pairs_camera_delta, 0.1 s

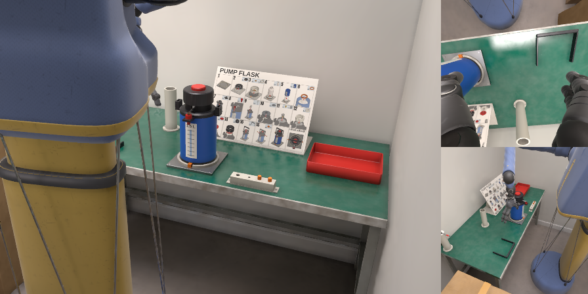R -342 -196 1770, -2 90 43, -86 -23 45, 152, tips 0 -109 165, 15 108 167, -15 108 167. Base. Camera 846, 2 -90 -43

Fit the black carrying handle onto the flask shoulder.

position x=-40 y=+29 z=+23 rotation rx=+0.5 ry=-1.8 rz=-0.8 thumb thumb_x=+0 thumb_y=-1 thumb_z=+0 index index_x=+0 index_y=+0 index_z=+0 middle middle_x=+0 middle_y=-1 middle_z=+0 | base forward=+0 left=+0 turn_left=+0.0
